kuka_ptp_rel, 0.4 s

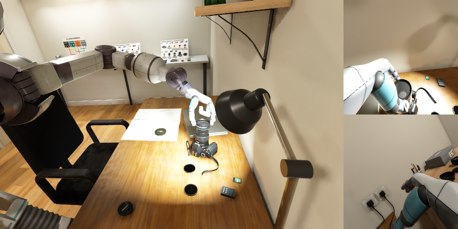R joints -5 17 50 134 48 -33 63, 460 -577 917, 88 32 -35, 39 -90 17, 119, tips 21 -14 152, 30 130 154, 6 130 155. L joints 125 64 -106 103 89 -36 45, 773 249 904, -11 -46 -88, -99 8 8, 41, tips 21 -17 153, 21 -100 154, 9 -56 78. Torso joints 383. Base. Camera 571 -462 1348, 7 88 -47, 99 -13 -9

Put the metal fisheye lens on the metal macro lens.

R: PTP_REL {A1 -0.08, A2 -0.07, A3 -0.15, A4 -0.14, A5 0.00, A6 0.17, A7 -0.17}
L: PTP_REL {A1 -13.68, A2 -3.73, A3 17.75, A4 -11.68, A5 23.33, A6 -13.02, A7 -41.90}
L: GRIP(25.9)
SET_torso({t1 1.7})
